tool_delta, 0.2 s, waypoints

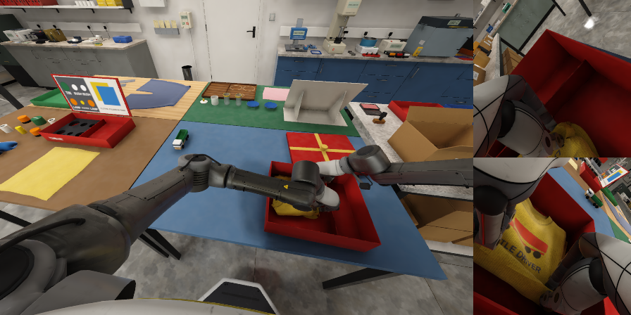R 349 588 409, 4 99 14, -96 0 30, 0, tips 16 38 135, 18 55 136, 7 48 67, -12 47 60. L 319 589 286, 6 98 18, -96 0 29, 0, tips 17 -39 134, 18 -57 136, 7 -49 68, -11 -46 60. Base. Head 9 46. Camera 626, 0 72 69, 100 0 0

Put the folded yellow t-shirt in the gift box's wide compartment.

R499500500500500498500t504533486i506468483m500500500r500500500 L499498499499499499500t503472488i507533483m500500500r500501501 B500500500 E500500
